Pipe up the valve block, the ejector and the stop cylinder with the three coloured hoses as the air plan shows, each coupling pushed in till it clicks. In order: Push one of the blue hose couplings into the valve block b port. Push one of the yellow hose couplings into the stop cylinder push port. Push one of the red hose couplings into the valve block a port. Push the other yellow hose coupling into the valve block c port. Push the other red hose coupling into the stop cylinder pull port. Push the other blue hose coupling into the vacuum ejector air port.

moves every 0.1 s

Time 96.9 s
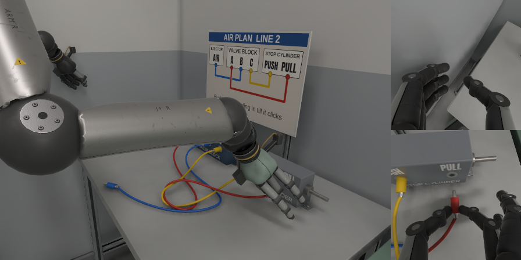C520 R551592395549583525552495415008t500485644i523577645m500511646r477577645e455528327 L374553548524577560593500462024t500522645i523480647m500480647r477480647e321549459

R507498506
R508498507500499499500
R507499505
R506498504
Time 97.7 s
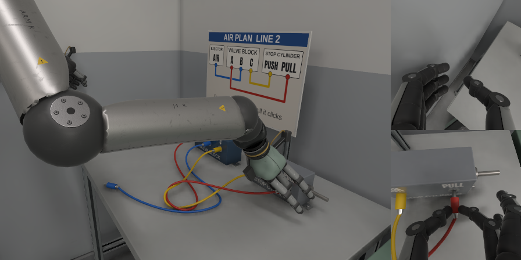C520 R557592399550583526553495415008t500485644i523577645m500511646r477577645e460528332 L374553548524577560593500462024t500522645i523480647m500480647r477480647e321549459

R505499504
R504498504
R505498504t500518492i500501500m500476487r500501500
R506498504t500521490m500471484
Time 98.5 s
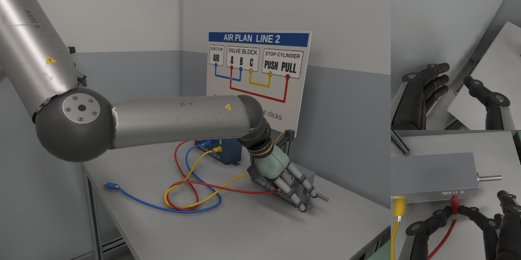C520 R560592401549583525553494416007t500486643i523578645m500511645r477578645e463528335 L374553548525576560592500462024t500522645i523480647m500480647r477480647e321549459

R507498505m500459471
R507498505
R508497505t500529483m500459470
R508497505
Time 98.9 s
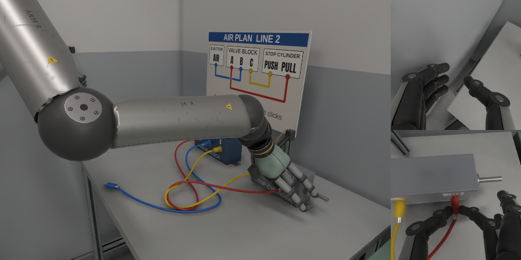C520 R560592402549583525553494415007t500486643i523578645m500511645r477578645e463528336 L374553548525576560592500462024t500522645i523480647m500480647r477480647e321549459

R508498505
hold
R505498504
R503498502
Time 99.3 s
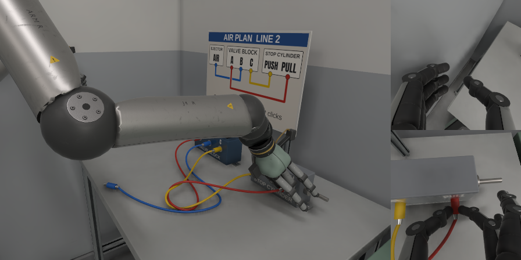C520 R561592402549583525553494415007t500486643i523578645m500511645r477578645e464528336 L374553548524576560592500462024t500522645i523480647m500480647r477480647e321549459

R500498500
R498498499
R497498499
R497498499
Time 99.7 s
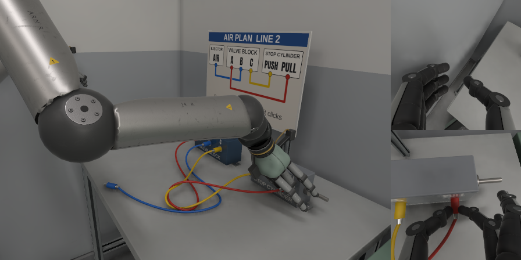C520 R560592402550583526553495415007t500486643i523578645m500511645r477578645e463528335 L374553548524577560593500462024t500522645i523480647m500480647r477480647e321549459

Rt500527485i500499500m500461473r500499500
R497498499500499500500t500522489i500497501m500467480r500497501
Rt500517493i500495502m500475487r500495502
Rt500516493i500498501m500476487r500498501
Rt500514494i500499500m500479490
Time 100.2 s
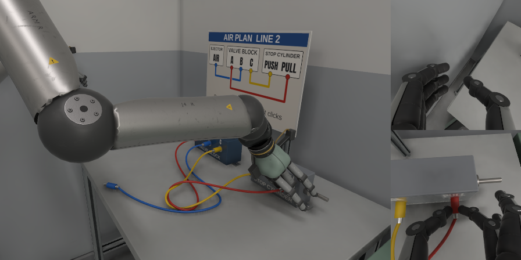C520 R560591401549583526554495416008t500485644i523574647m500511645r477574646e463528335 L374553548524577560593500462024t500522645i523480647m500480647r477480647e321549459

R498499500t500505498i500502499m500492497r500502499
R499499500t500500499m500500499
R499499500m500500499
R499498500t500500499m500500499e503497500
R497491498t500499500m500500499e502496496
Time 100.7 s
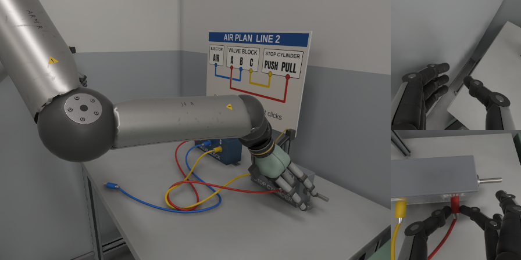C520 R560591401549583526554495416012t500484644i523576646m500513645r477576646e463528335 L374553548524577560592500462024t500522645i523480647m500480647r477480647e321549459

R492484496t500497500i500502499m500502500r500502499
R483482496500495500500t500496501i500506497m500505501r500506497
R475483497500490500500t500496501i500516492m500506502r500516492
R470489500500485501500t500497501i500517491m500505501r500515492
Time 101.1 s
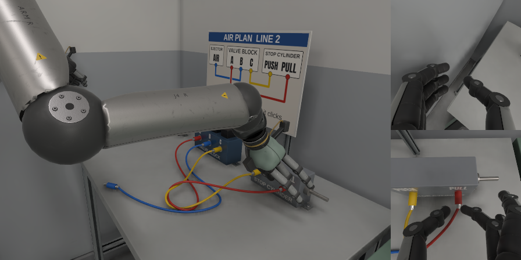C520 R554585400548583530559494420018t500481644i523582643m500517646r477583643e460527329 L374553548524577560593500462024t500522645i523480647m500480647r477480647e321549459

R468496502500482501500t500497501i500514492r500513492
R467500503499481501500i500512491m500502500r500512491
R467500504499481501500r500510492
R468500505500481501500t500499500e497492487
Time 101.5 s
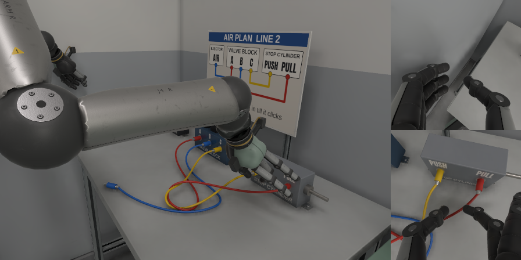C520 R540585402537584540579494439023t500479645i523598633m500520646r477599632e457525323 L374553548524577560592500462024t500522645i523480647m500480647r477480647e321549459

R468499504500480501500i500504496r500504497
R467499504500480501500
R468499504500481501500
R467500504500481501500
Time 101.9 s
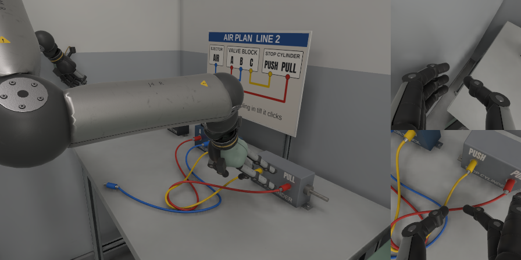C520 R527585404523584548593495464024t500478645i523598633m500520646r477603629e455522318 L374553548524577560593500462024t500522645i523480647m500480647r477480647e321549459

R467500504500480501500
R467500505500481501500
R468500505500481501500
R467500505500480502500
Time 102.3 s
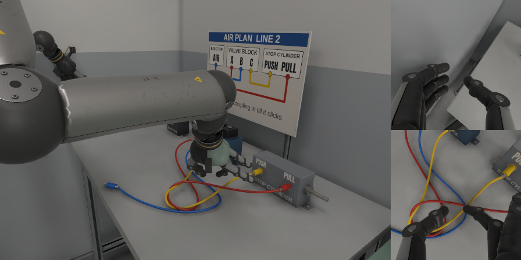C520 R513585407507585553600496492024t500478645i523598633m500520646r477603629e455519316 L374553548524577560593500462024t500522645i523480647m500480647r477480647e321549459

R468500505499481501500
R467500504499481501500
R468499504500481501500
R468500505500481501500
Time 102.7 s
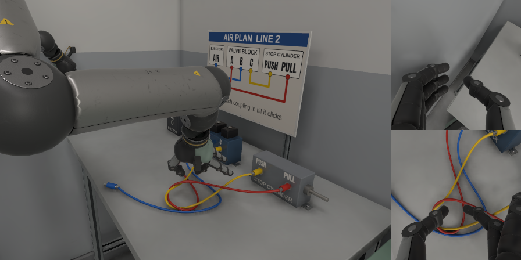C520 R499586409491585552598497520024t500478645i523598633m500520646r477603629e458517316 L374553548524577560593500462024t500522645i523480647m500480647r477480647e321549459

R467500505500481501500e516486501
R468499505500481501500e520480501
R468500505500481501500e519486505
R467499506500481501500
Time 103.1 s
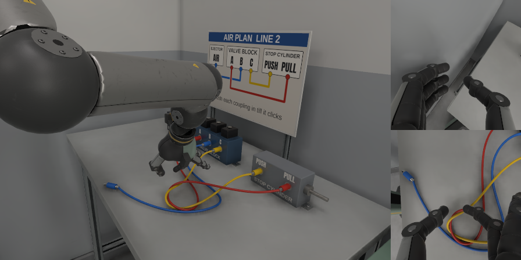C520 R485586412476585546588499548024t500478645i523598633m500520646r477603629e465511316 L374553548524577560592500462024t500522645i523480647m500480647r477480647e321549459

R467499505500481501500e519490510
R468499505499481501500e523485512 Le496499502
R467500505499481501500e520490515
R468500506500481501500e517495517
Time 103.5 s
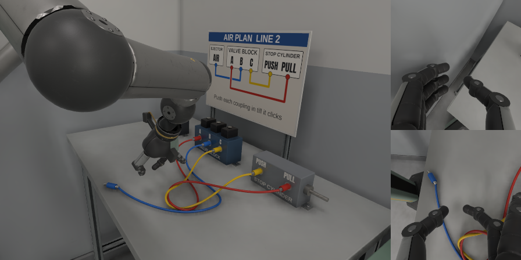C520 R471586414463586536571500571024t500478645i523598633m500520646r477603629e473506321 L374553548524577560592500462024t500522645i523480647m500480647r477480647e320549459

R468499505500481501500e518495519
R469499505500482501500e517497520
R471499505500483501500e515499521
R479499503500488501500e509502516
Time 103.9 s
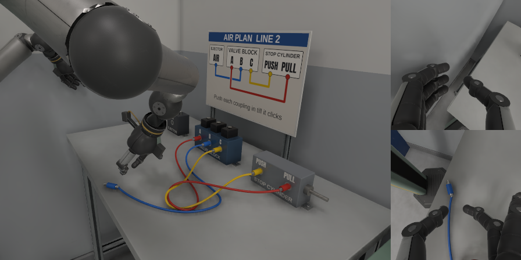C520 R458587416454585525549502587024t500478645i523598633m500520646r477603629e480505329 L374553548524577560592500462024t500522645i523480647m500480647r477480647e320549459

R487499501500493501500e504504510
R491500500500496501500e502504507
R493499501500496500500e503501506
R493499501500496500500e504500507
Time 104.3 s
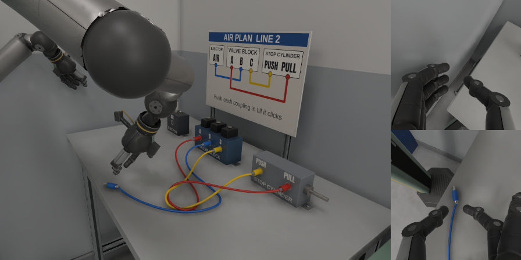C520 R454587417451585520541502591024t500478645i523598633m500520646r477603629e481506332 L374553548524576560592500462024t500522645i523480647m500480647r477480647e320549459

R493499501500497500500e504499506
R495500501500498500500e503500504
hold
R499499499
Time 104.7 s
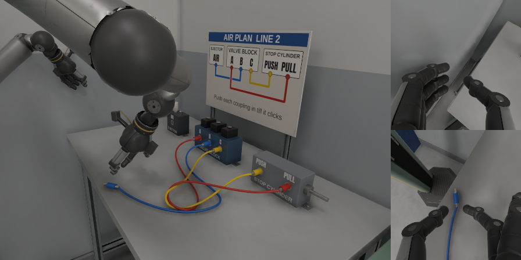C520 R452587417450585519538502592024t500478645i523598633m500520646r477603629e483505334 L374553548524577560593500462024t500522645i523480647m500480647r477480647e321549459

hold
hold
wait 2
R498499499
hold
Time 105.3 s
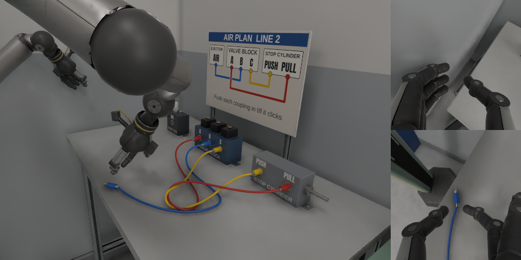C520 R452587417450585519538502592024t500478645i523598633m500520646r477603629e483505334 L374553548524577560593500462024t500522645i523480647m500480647r477480647e321549459

hold
hold
R493511502500501500500
R488522505500502500500
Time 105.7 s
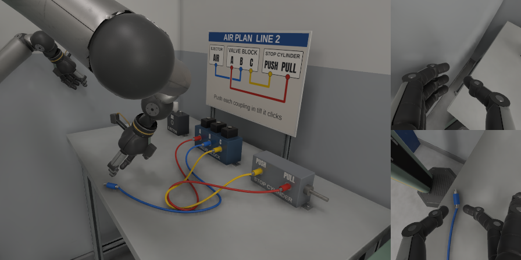C520 R450590418450585519539502592024t500478645i523598633m500520646r477603629e482506334 L374553548524577560593500462024t500522645i523480647m500480647r477480647e321549459

R487527505500502500500
R489527504500502499500
R493523502
R497516501
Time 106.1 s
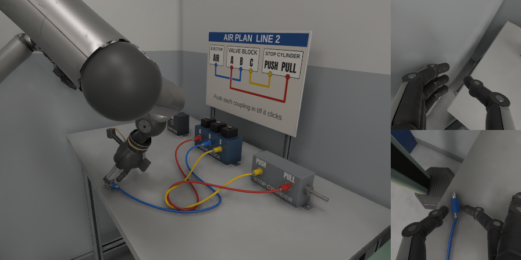C520 R447601419451585520541502591024t500478645i523598633m500520646r477603629e478514336 L374553548524577560593500462024t500522645i523480647m500480647r477480647e321549459

R499509500
hold
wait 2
R499500499t500502500m500499500
R500501499t500505500m500496500
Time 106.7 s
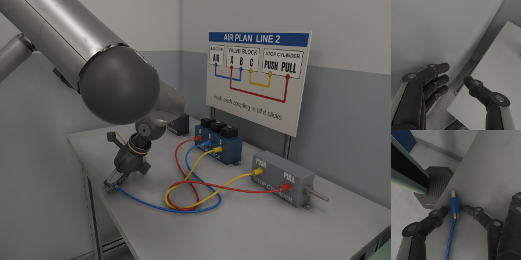C520 R447603419451585520541502591023t500478645i523598633m500520646r477603629e477515336 L374553548524577560593500462024t500522645i523480647m500480647r477480647e321549459

R500501499t500505500
Rt500505500m500496500
Rt500506499m500496500
Rm500496500
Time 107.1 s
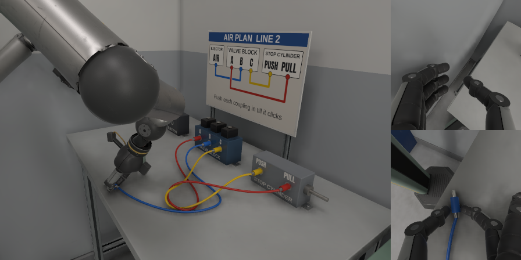C520 R447603419451585520541503591015t500482645i523598633m500515646r477603629e477515337 L374553548524577560592500462024t500522645i523480647m500480647r477480647e321549459

Rt500506499m500496500
Rt500503500m500495500
R499499500t500511496i500503497m500483493r500498501
R498496500t500523488i500501500m500467480r500496504
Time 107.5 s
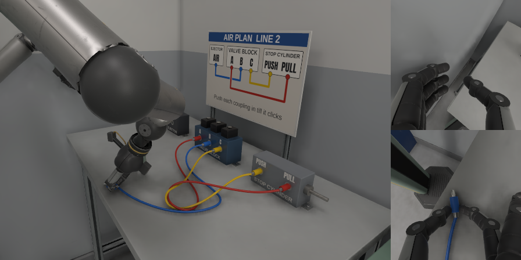C520 R448602419451585520541502591010t500484645i523598634m500512646r477601630e477515337 L374553548524577560593500462024t500522645i523480647m500480647r477480647e321549459

R496491503500502500500t500528484i500497502m500461473r500494505
R492487509500504500500t500522488i500494504m500469481r500494505
R483490523500510499500t500517493i500494505m500476488r500494505
R475494536500515499500t500515494i500493504m500479490r500494505
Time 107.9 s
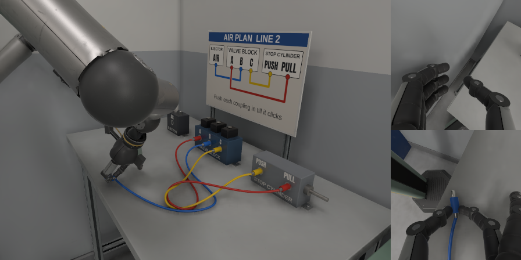C520 R443599426454585525550502586008t500486644i523592637m500512646r477595636e476517337 L374553548524577560593500462024t500522645i523480647m500480647r477480647e321549459

R469496544500518499500t500517493i500493504m500476488r500493505
R468497546501519499500i500493504
R469497546501520499500t500520490i500493504m500472484
R469497545500520499500t500523488i500493504m500467480r500497502
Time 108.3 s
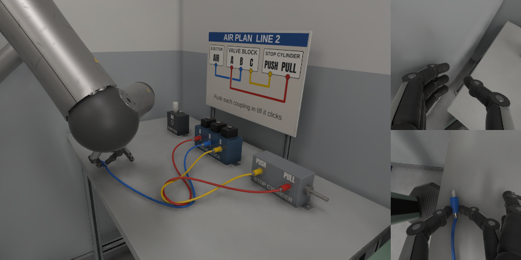C520 R430598447464586537573501568008t500486644i523584642m500512646r477589640e468530345 L374553548524577560593500462024t500522645i523480647m500480647r477480647e321549459

R472497544500519499500t500526486i500494503m500463476r500497502
R475497542500519499500t500523488i500496502m500467480r500497502
R481496540501519499500t500526486i500497501m500464476r500499501
R486496538501519499500t500528483m500460472
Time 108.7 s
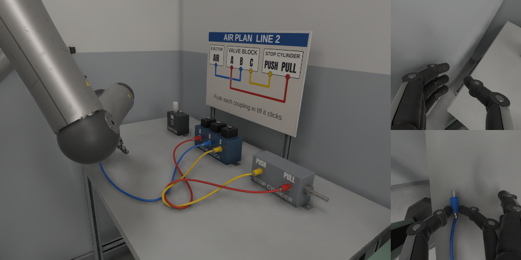C520 R421597465476586546589501545008t500486644i523578645m500511646r477587641e456541357 L374553548524577560593500462024t500522645i523480647m500480647r477480647e321549459

R492496535500519499500t500531481m500457468r500501499
R497496533500520499500r500502499
R501496531500519499500t500528484i500499500m500459471
R503496530500519498500t500529483m500458470
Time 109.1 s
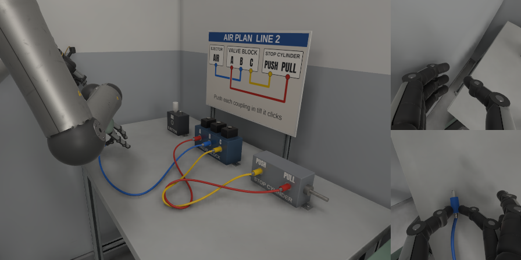C520 R421596480491586550598500518007t500486644i523577645m500511646r477586642e447546366 L374553548524577560593500462024t500522645i523480647m500480647r477480647e321549459

R507496529501520498500t500530482m500457468
R510496527501519499500i500501500
R514495526500519499500
R516495527500519499500t500528484m500459471r500501499e506496528
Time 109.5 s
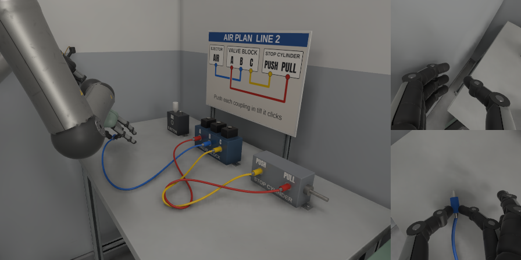C520 R426594492507586550599498489007t500487644i523578645m500511646r477587641e443548376 L374553548524577560593500462024t500522645i523480647m500480647r477480647e321549459

R517495525501519499500t500529483m500458470
R520495524501519499500t500528484i500499500m500459471
R521495523500519499500t500523488i500498501m500465478
R520495523500519499500t500520490m500469482
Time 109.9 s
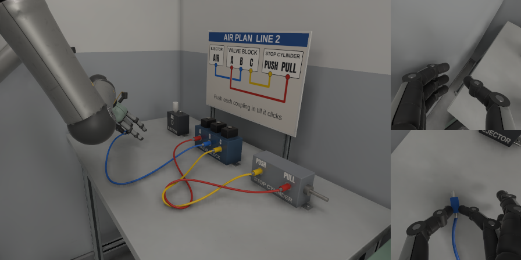C520 R435592503522586546592497461007t500486644i523577645m500512646r477584643e446545388 L374553548524577560593500462024t500522645i523480647m500480647r477480647e321549459

R520495523500519498500t500517492m500473486
R521495524500519498500t500516493m500474487r500504498
R521495525500519499500t500517492m500473485
R521495525500520499500t500516493m500475487
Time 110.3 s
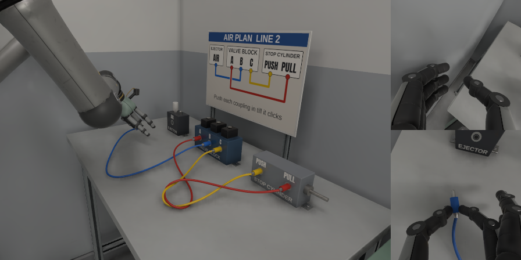C520 R445591514536586537577495436008t500486644i523576646m500512646r477587642e446541402 L374553548524577560593500462024t500522645i523480647m500480647r477480647e321549459

R521495524500520499500t500519491i500501499m500471484r500502498
R522495524500519499500t500522489m500467480
R524497525500518499500t500525486m500463475r500499500
R526500525501515499500t500528484m500459471r500496502e483480537
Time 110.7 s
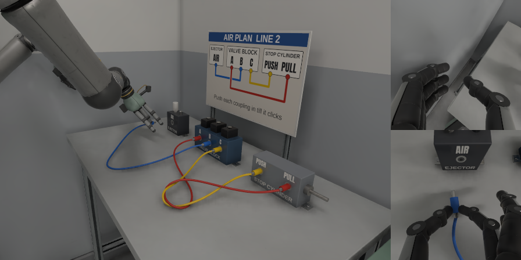C520 R455590525546585526556494418007t500486644i523577645m500511646r477587641e442534418 L374553548524577560593500462024t500522645i523480647m500480647r477480647e321549459

R524503521501509499500t500531481i500501500m500457467r500494503e485483529
R519506513r500494503
R512504506500501500500t500530482r500495502
Rr500496502
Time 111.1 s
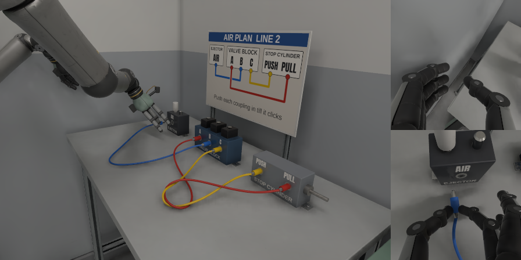C520 R462592530548585523551494414007t500487644i523578645m500511646r477580644e438528427 L374553548524577560593500462024t500522645i523480647m500480647r477480647e321549459

Rt500528484i500499500m500459471r500496502
Rt500523488i500497501m500465478r500495502
Rt500517492i500495502m500473485r500495502
Rt500514494i500497501m500478489r500497501
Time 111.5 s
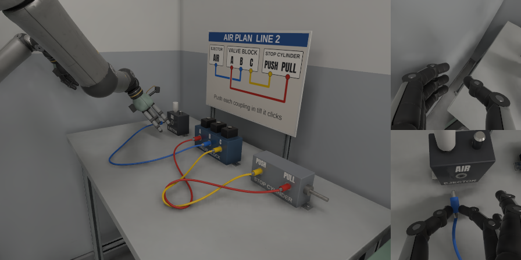C520 R462592530548585523552494415008t500486644i523575646m500512646r477575646e438528427 L374553548524577560593500462024t500522645i523480647m500480647r477480647e321549459

R501499498i500500501r500500499
R501499497i500502499r500502499
R501499497
hold
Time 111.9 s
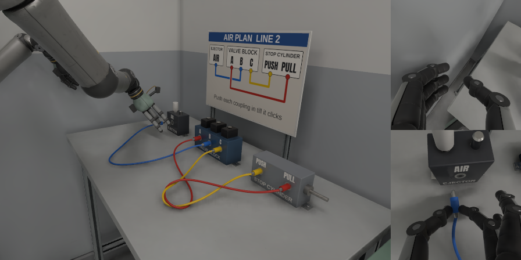C520 R462592530548585523552494415008t500486644i523575646m500512646r477576645e438529427 L374553548524577560593500462024t500522645i523480647m500480647r477480647e321549459

Ri500502499r500501500
hold
hold
hold
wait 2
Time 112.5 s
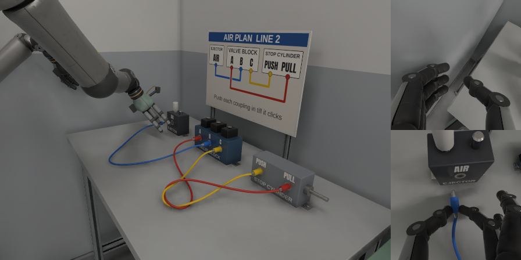C520 R462592530548585523552494415008t500486644i523577645m500512646r477577645e438529427 L374553548524577560593500462024t500522645i523480647m500480647r477480647e321549459

hold
hold
hold
hold
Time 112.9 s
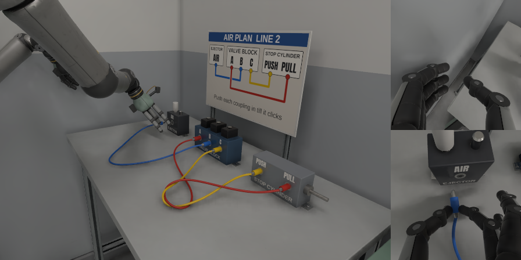C520 R462592530548585523552494415008t500486644i523577645m500512646r477577645e438529427 L374553548524577560593500462024t500522645i523480647m500480647r477480647e321549459

hold
hold
hold
hold
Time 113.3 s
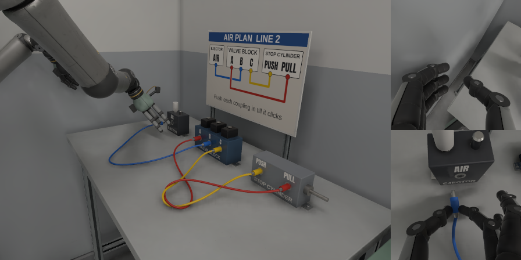C520 R462592530548585523552494415008t500486644i523577645m500512646r477577645e438529427 L374553548524577560593500462024t500522645i523480647m500480647r477480647e321549459

hold
hold
hold
hold
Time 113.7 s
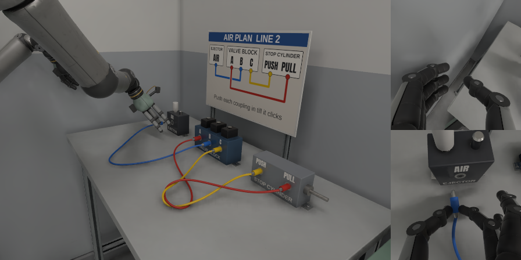C520 R462592530548585523552494415008t500486644i523577645m500512646r477577645e438529427 L374553548524577560593500462024t500522645i523480647m500480647r477480647e321549459

hold
hold
hold
hold
hold
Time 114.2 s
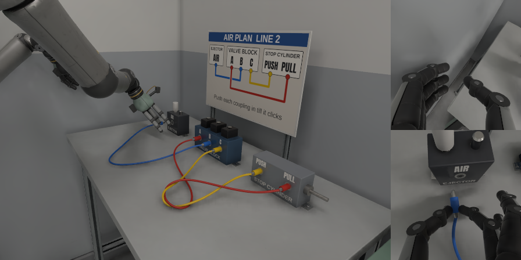C520 R462592530548585523552494415008t500486644i523577645m500512646r477577645e438529427 L374553548524577560593500462024t500522645i523480647m500480647r477480647e321549459

R501498498
R506498497500501500500
R511499496500502500500
R512499496501503500500
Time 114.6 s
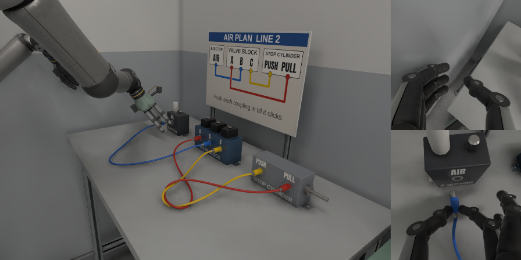C520 R465592529548585522550494414008t500486644i523577645m500512646r477577645e439529427 L374553548524577560593500462024t500522645i523480647m500480647r477480647e321549459

R511498497
R509498499500501500500
R507499501
R506499503
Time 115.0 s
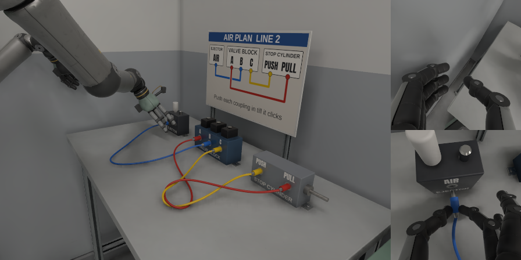C520 R469591529548585522548494413008t500486644i523577645m500512646r477577645e440528427 L374553548524577560593500462024t500522645i523480647m500480647r477480647e321549459

R506499504
R506498504
R506499502
R506499501
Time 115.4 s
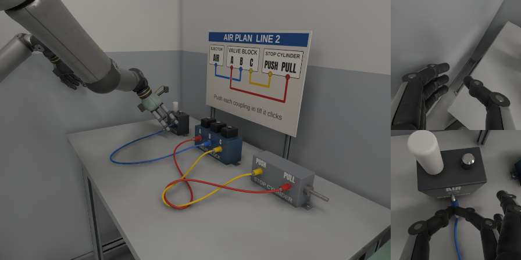C520 R471592531548585521549494413000t500491642i523577645m500503642r477577645e439526429 L374553548524577560593500462024t500522645i523480647m500480647r477480647e321549459

R505498502t500514494i500501500m500482490
R505498502t500496502i500526484m500507504r500525484
R504499501t500499502m500503504
R503499500t500500502r500521486
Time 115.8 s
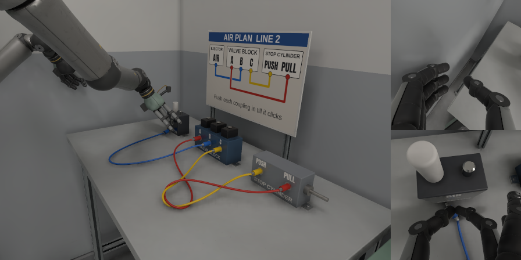C520 R474591532548585521548494413000t500489644i523596635m500506645r477595636e439524431 L374553548524577560593500462024t500522645i523480647m500480647r477480647e321549459

R503499500t500502501m500498501
Rt500504501
Rt500503500m500499500
Rt500513494i500499501m500480490r500498502
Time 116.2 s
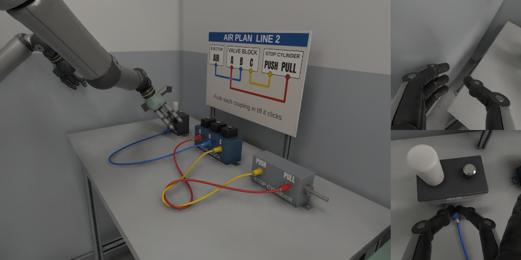C520 R474591533548585522549495413000t500492645i523602630m500507647r477603629e439524432 L374553548524577560593500462024t500522645i523480647m500480647r477480647e321549459

R496498495500499500500t500510494m500483491
R490497490501497500500t500500497i500500499m500496496r500499501
R487497487502493500500t500489500i500501499m500510500r500501499
R491497486503487500500t500485501i500502498m500517501
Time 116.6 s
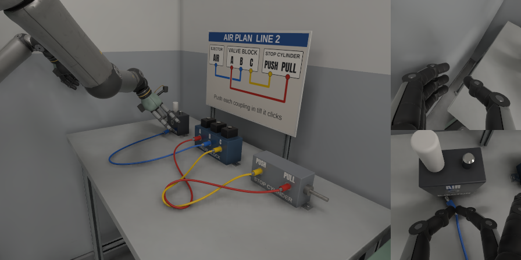C520 R470591530547584527555496417003t500488644i523600632m500508645r477602630e441529425 L374553548524577559593500462024t500522645i523480647m500480647r477480647e321549459

R494497487504483499500t500487501m500515502
R496498488504482499500t500492501i500504497m500509501
R497498491504482500500t500497500r500502498
R498499491504482500500i500502498
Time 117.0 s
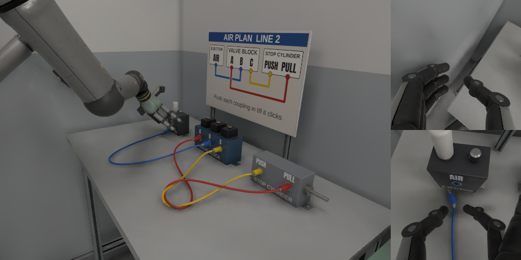C520 R468590526538582543576500434025t500478645i523602629m500520647r477601631e445536411 L374553548524577560592500462024t500522645i523480647m500480647r477480647e321549459

R498498492503486500500
R498498494502490500500
R499498496501494500500e504501494
R499499498501497500500
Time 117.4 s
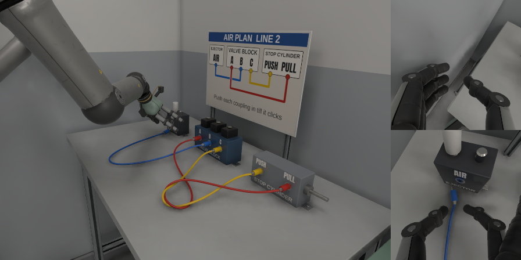C520 R467590524532581550584501445025t500478645i523603629m500521647r477601631e447539405 L374553548524577560593500462024t500522645i523480647m500480647r477480647e321549459

hold
hold
hold
R503508505
R506517512
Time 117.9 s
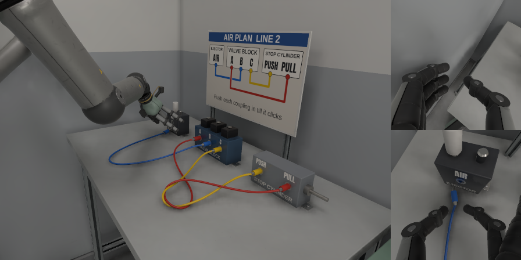C520 R468591525531581550584501445025t500478645i523603629m500521647r477601631e447539405 L374553548524576560593500462024t500522645i523480647m500480647r477480647e321549459

R506522515
R505522513
R503519507500499499500
R501513502
